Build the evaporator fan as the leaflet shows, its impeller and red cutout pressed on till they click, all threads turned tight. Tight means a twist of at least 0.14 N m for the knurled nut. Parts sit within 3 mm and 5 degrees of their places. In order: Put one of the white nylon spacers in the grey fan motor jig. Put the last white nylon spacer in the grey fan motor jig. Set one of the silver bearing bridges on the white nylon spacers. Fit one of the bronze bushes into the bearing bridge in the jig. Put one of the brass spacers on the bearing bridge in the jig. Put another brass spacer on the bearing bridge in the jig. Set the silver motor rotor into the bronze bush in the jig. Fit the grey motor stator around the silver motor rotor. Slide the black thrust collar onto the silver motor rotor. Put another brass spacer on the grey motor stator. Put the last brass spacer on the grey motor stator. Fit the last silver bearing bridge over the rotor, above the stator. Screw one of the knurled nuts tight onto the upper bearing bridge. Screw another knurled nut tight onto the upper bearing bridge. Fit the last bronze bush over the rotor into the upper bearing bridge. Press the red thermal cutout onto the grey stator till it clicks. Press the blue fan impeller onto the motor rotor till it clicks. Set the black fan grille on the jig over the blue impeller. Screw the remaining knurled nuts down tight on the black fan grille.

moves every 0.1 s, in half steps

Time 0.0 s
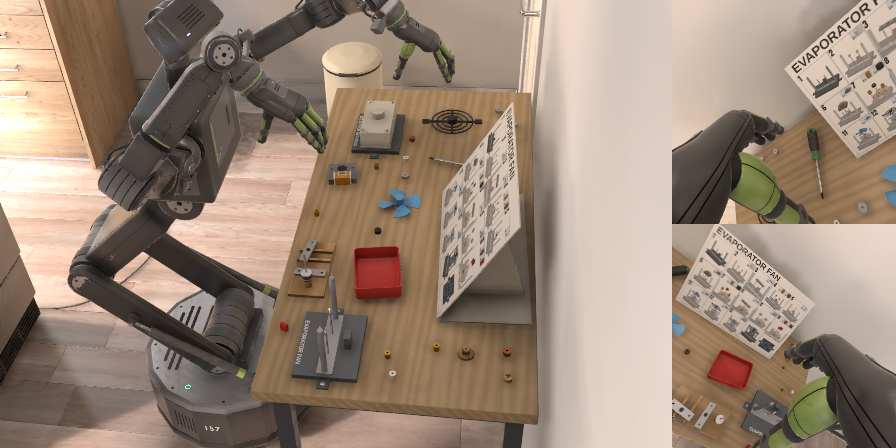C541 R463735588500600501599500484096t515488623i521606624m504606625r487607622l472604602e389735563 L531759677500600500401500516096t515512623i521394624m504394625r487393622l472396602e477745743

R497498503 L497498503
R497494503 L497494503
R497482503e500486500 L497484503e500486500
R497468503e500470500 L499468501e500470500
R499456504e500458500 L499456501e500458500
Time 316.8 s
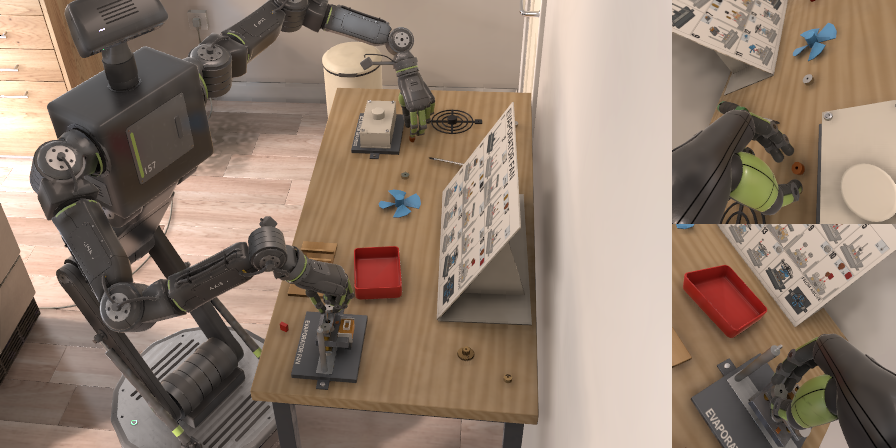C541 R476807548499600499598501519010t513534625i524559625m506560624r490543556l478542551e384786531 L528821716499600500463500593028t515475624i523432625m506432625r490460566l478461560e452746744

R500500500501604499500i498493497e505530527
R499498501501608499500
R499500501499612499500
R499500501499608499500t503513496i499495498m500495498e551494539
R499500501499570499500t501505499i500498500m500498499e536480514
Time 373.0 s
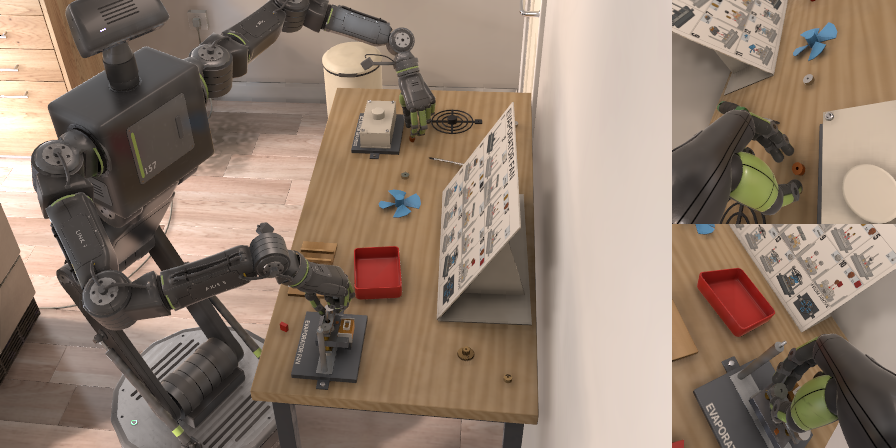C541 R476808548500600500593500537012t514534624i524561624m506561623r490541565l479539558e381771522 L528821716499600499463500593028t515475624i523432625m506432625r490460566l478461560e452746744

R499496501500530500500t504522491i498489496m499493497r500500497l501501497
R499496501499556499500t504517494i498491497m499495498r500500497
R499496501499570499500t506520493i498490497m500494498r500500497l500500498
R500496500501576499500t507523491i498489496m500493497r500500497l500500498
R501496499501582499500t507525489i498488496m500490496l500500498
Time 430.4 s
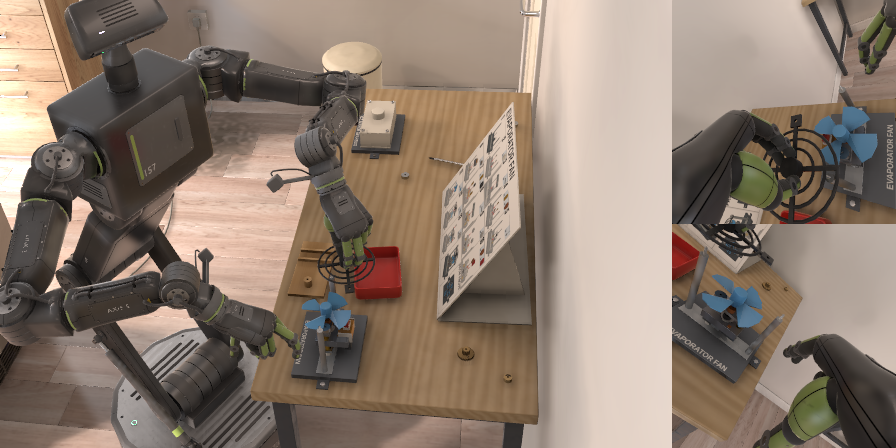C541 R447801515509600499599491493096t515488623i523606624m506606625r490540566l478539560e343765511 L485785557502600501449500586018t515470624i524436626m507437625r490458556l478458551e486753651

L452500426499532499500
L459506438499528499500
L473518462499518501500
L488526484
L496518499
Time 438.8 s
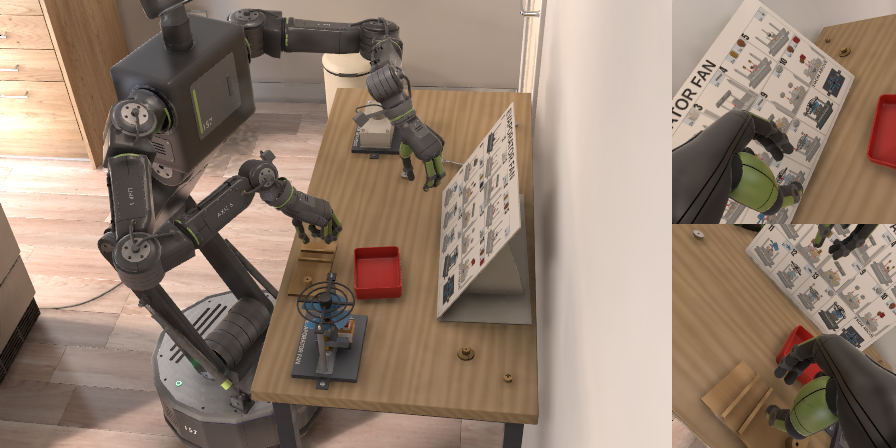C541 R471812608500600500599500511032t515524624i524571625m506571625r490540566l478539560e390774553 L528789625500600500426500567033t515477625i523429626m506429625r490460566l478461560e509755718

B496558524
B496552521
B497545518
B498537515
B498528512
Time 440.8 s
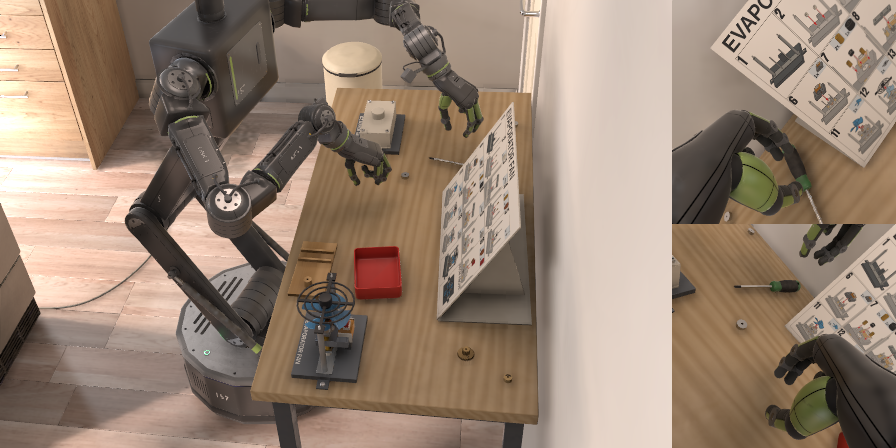C541 R499810654500600501599500515032t515524624i524571625m506571625r490540566l478539560e429777589 L554795676500600500412500548033t515477625i523429626m506429625r490460566l478461560e517758763

R565516565499494499500 L557536574500470500500
R559528565499494499500 L555536573500470500500e492510536
R554534566 L555536573500470500500e491508533
R548536563501498499500 L557538574501470499500e493508526
R542532555501498499500 L558538575501470499500
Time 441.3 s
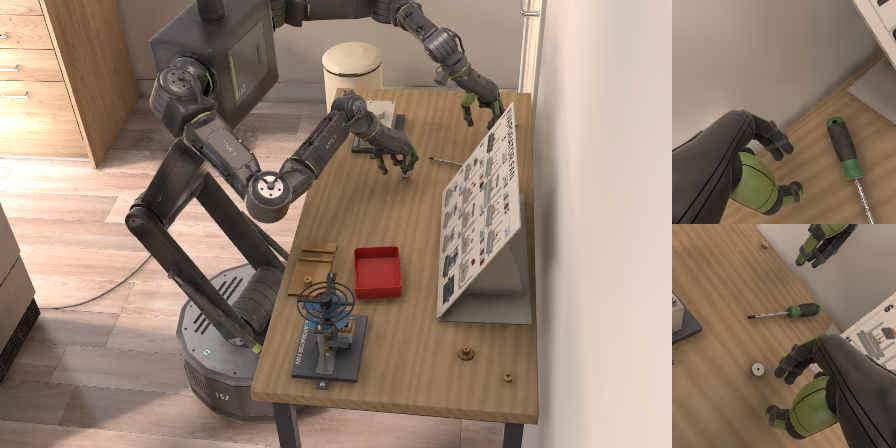C541 R514817669499600500598501518032t515524624i524571625m506571625r490540566l478539560e446782605 L568804693499600499403499525033t515477625i523429626m506429625r490460566l478461560e515761773

R531524540 L558536573500472500500
R519516526e519502526 L557536571500472500500
R508506512 L555536570501470499500
L555534570501470499500
R499496499500498500500 L551532566501474499500
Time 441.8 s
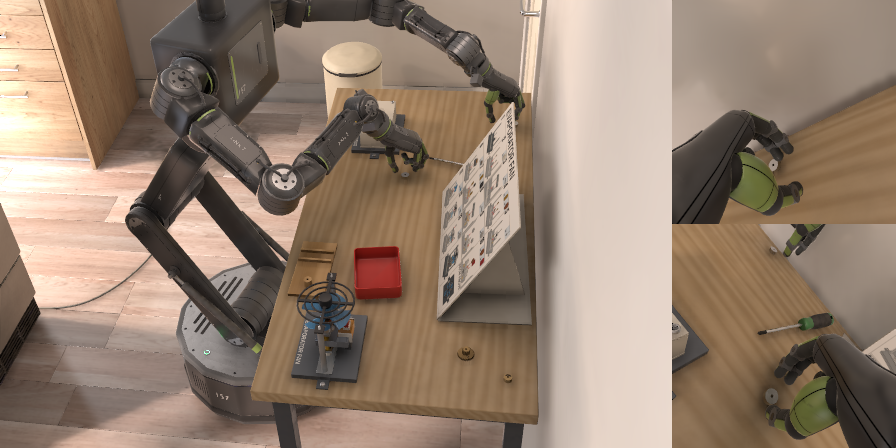C541 R521822678500600500598500519032t515524624i524571625m506571625r490540566l478539560e451783611 L587816715499600500400499495033t515477625i523429626m506429625r490460566l478461560e514764775

L545528558500476497500
L534522545499482499500
R496498499 L521514530500488500500
L509504514
L500498503501498499500
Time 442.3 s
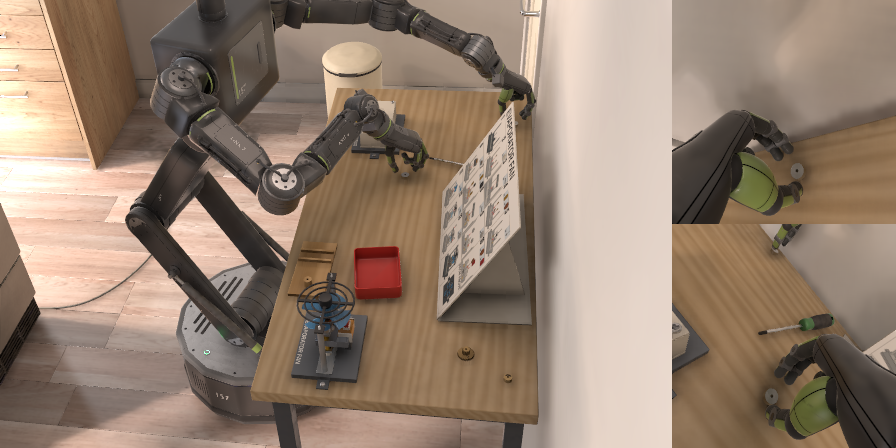C541 R521822678499600500598501520032t515524624i524571625m506571625r490540566l478539560e451783611 L595822726499600499402499480033t515477625i523429626m506429625r490460566l478461560e513767773

hold
hold
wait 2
R497498497 L497496497
hold
R497498497
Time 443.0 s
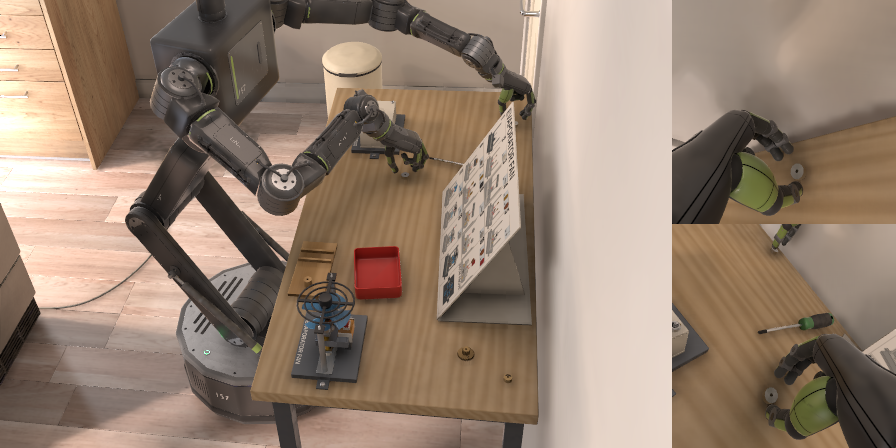C541 R521822677499600500598501520032t515524624i524571625m506571625r490540566l478539560e450783610 L595822725500600500402499480033t515477625i523429626m506429625r490460566l478461560e514767773

L497496497
hold
hold
R499512499
R499526499
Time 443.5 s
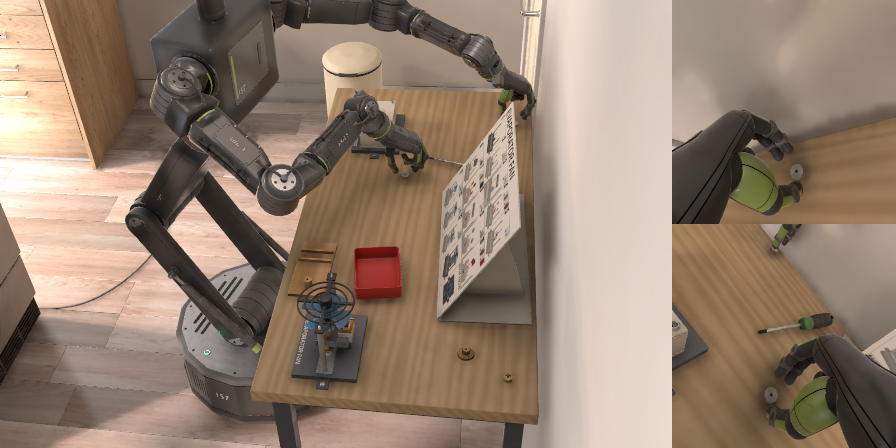C541 R521823677499600500598501520032t515524624i524571625m506571625r490540566l478539560e450783610 L595822725500600500402500480033t515477625i523429626m506429625r490460566l478461560e514767773

R497526500
R497516500500500497500
hold
hold
hold
Rt500505500i500495500m500495500
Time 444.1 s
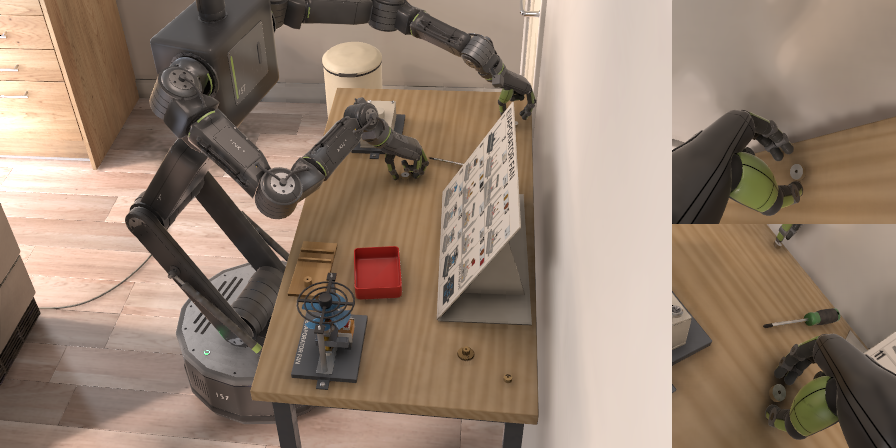C541 R521827677501600500598500520032t515524624i524571625m506571625r490540566l478539560e449786611 L595822725500600500402500480033t515477625i523429626m506429625r490460566l478461560e514767773

hold
Rt500505500i500495500m500495500
Rt500504500i500495500m500495500
Rt500504500i500495500m500495500
Rt500504500i500495500m500495500
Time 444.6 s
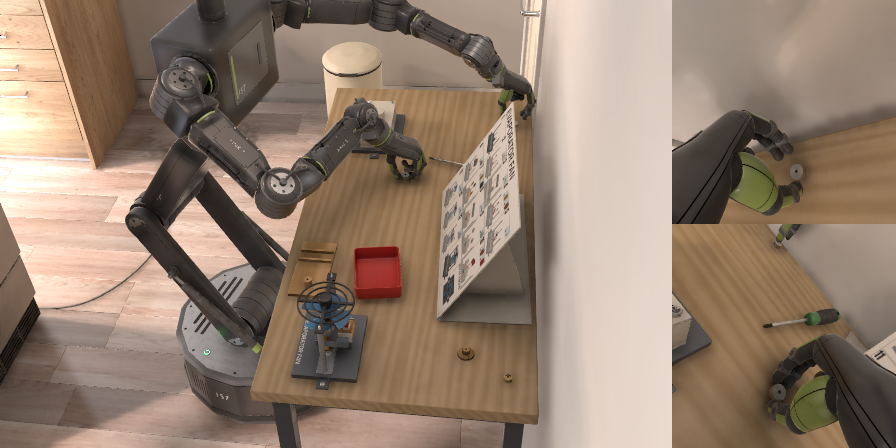C541 R521827677501600500598500520017t515530624i524563625m506563625r490540566l478539560e449786611 L595822725500600500402500480033t515477625i523429626m506429625r490460566l478461560e514767773

Rt500504500i500495500m500495500
Rt500499500i500495500m500499500
R497500497t500503499i499499499m500499499
Rt501509497i499498498m500497498r500500498l501500498
Rt501511497i499498499m500496498r500500497
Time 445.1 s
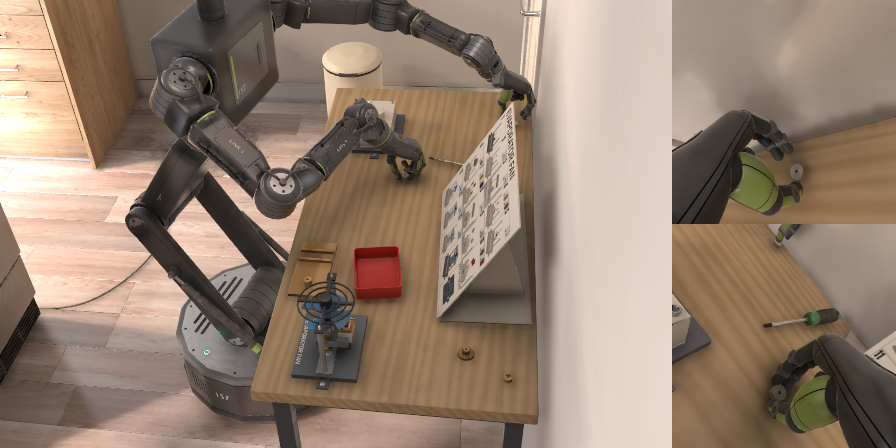C541 R521828677501600500598499520014t515531624i524560625m506560625r490540566l479539559e449786611 L595822725500600500402500480033t515477625i523429626m506429625r490460566l478461560e514767773

R497498500t501508498m500497499l501500497
Rr500500497l501500497
Rr500500497
Rr500500497l500500498
hold
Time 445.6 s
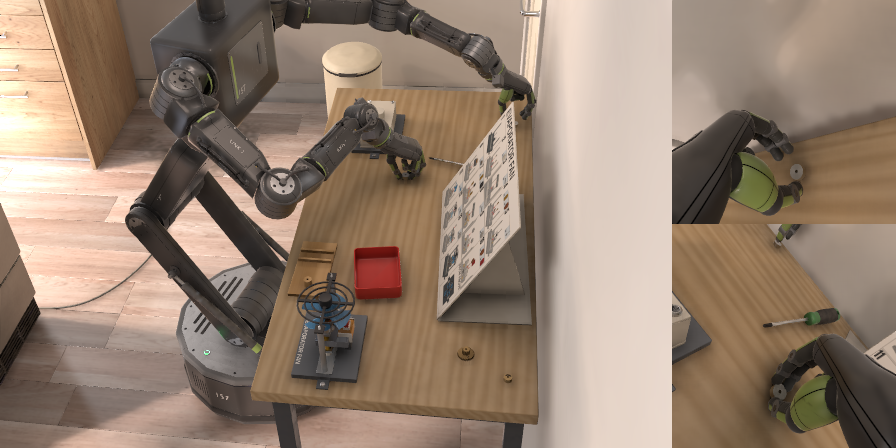C541 R521828677501600500598500520013t515532624i524560626m506561625r491540560l479539555e449786611 L595822725500600500402500480033t515477625i523429626m506429625r490460566l478461560e514767773

Rr500500497l500501498
L497504500
L497520500
Rr499501499l500501499 L496526499
L496520499
L497510500
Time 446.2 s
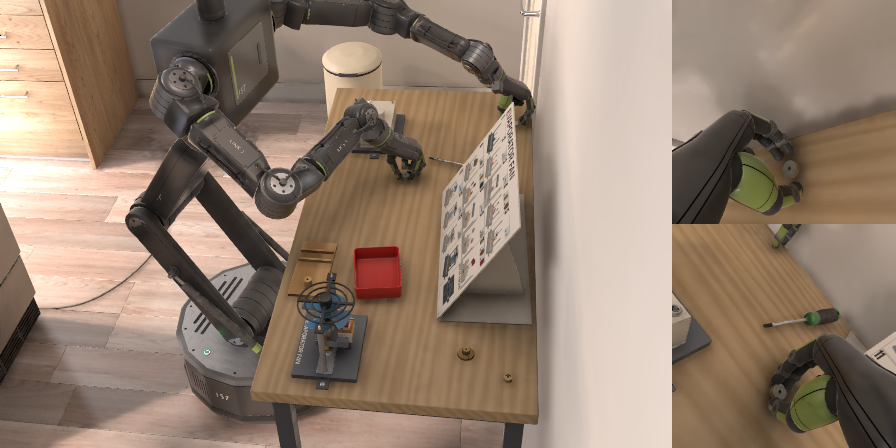C541 R521828677501600500598500520013t515532624i524560626m506561625r490540558l479540553e449786611 L595826725499600500402499480033t515477625i523429626m506429625r490460566l478461560e513769773

Rr500502499l500501499
hold
Lt500495500i500505500m500505500
hold
Lt500495500i500506500m500505500
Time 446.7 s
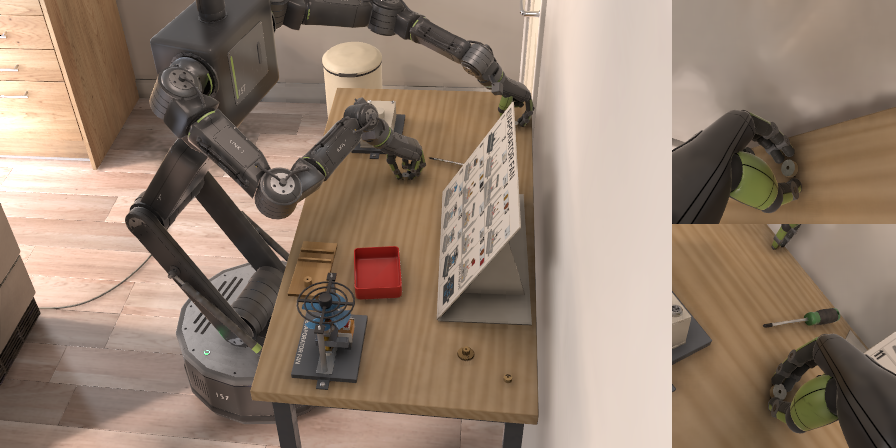C541 R521828677501600500598500520013t515532624i524560626m506561625r490542557l478542552e449786611 L595828725500600500402499480025t515473625i523434626m506434625r490460566l478461560e513769772

Lt500495500i500506500m500505500
Lt500495500i500506500m500505500
Lt500496500i500506500m500505500
Lt500495500i500506500m500505500
Lt500500499i500501500m500506500
